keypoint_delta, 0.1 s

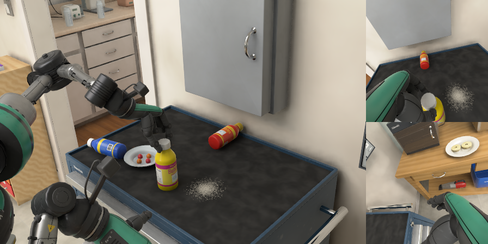R -70 532 565, 47 57 67, 55 41 -73, 96, tips 15 -12 123, 21 106 124, 4 106 125, -13 107 122, -28 104 102. L -85 529 912, 32 93 -20, -51 0 -86, 17, tips 15 -24 124, 15 -68 125, 7 -45 62, -10 -43 56, -22 -42 51. Camera 663, -3 46 89, 100 7 0

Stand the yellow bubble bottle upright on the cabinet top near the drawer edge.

R500500500 L500501500498501496503501504t500502500i500498500m500500500r500500500l501501501
